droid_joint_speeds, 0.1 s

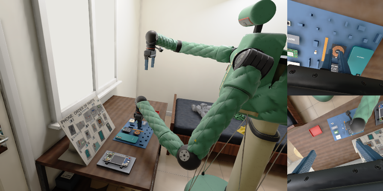R joints 93 22 -82 106 -86 98 -95, 681 82 504, 0 0 -100, 0 100 0, 110. L joints 21 31 -34 107 38 -104 45, 673 217 67, 0 0 -100, -11 99 0, 16. Torso joints 827. Camera 262 1160 720, 36 -86 -36, -91 -41 6

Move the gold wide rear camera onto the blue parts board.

[0.00, 0.00, 0.00, 0.00, 0.00, 0.00, 0.00, 0.00, -0.08, 0.25, 0.22, -0.06, 0.17, 0.12, -0.21, 0.86, 0.000]
